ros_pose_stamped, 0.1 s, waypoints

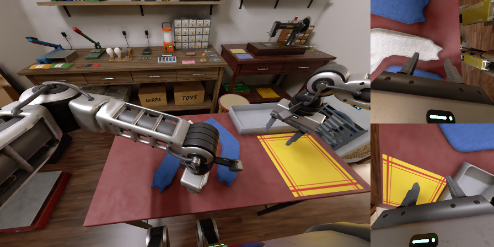R 348 -374 107, 0 0 -100, 84 55 0, 66. L 256 -62 57, 5 -3 -100, -87 50 -6, 65. Base. Camera 119 -10 457, 68 -9 -73, -13 -99 0
right_pose: {position: {x: 0.3483, y: -0.3743, z: 0.1067}, orientation: {x: 0.475, y: 0.880, z: 0.000, w: 0.002}}
right_gripper: {position: 0.0664}
left_pose: {position: {x: 0.2563, y: -0.0620, z: 0.0572}, orientation: {x: -0.501, y: 0.865, z: -0.025, w: 0.014}}
left_gripper: {position: 0.0646}
base: {forward: 0.0000, left: 0.0000, turn_left: 0.000}

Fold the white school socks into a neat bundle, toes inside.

right_pose: {position: {x: 0.3483, y: -0.3739, z: 0.1063}, orientation: {x: 0.475, y: 0.880, z: 0.000, w: 0.002}}
left_pose: {position: {x: 0.2571, y: -0.0617, z: 0.0571}, orientation: {x: -0.500, y: 0.866, z: -0.023, w: 0.013}}
left_gripper: {position: 0.0671}
base: {forward: 0.0002, left: 0.0000, turn_left: 0.000}
